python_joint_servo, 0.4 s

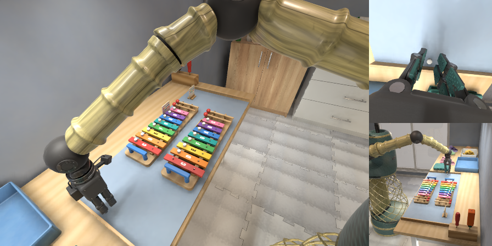R joints 110 -11 49 74 -52 -58 -21, 746 270 61, -1 0 -100, -100 5 0, 29. Torso joints 591. Base. Camera 371 293 581, 50 -58 -64, -78 -62 -5
arm.servo_j([1.928, -0.188, 0.861, 1.295, -0.915, -1.004, -0.371])
arm.gripper.move(0.029)
torso.move(0.591)
base.move(0.000, 0.000, 0.000)

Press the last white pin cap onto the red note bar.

arm.servo_j([1.907, -0.197, 0.845, 1.291, -0.923, -0.982, -0.376])
